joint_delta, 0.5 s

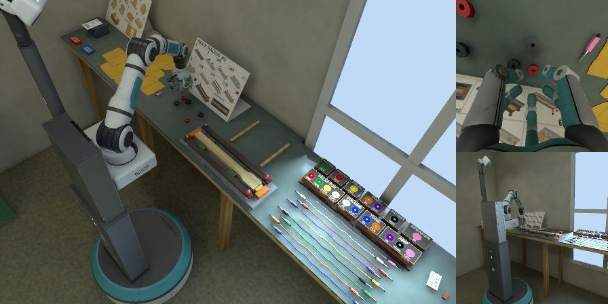R joints -28 50 78 0 53 -19, 624 302 89, 0 -1 -100, 67 74 -1, 40, tips 0 -28 146, 26 -9 146, 17 23 146, -16 22 146, -26 -8 146. Torso joints 754. Base. Camera -278 -961 1446, 45 43 -78, 73 -69 3

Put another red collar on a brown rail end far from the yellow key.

R497536491502469501501t500501500i499500500m500500500r500500500l500500500 B500500500
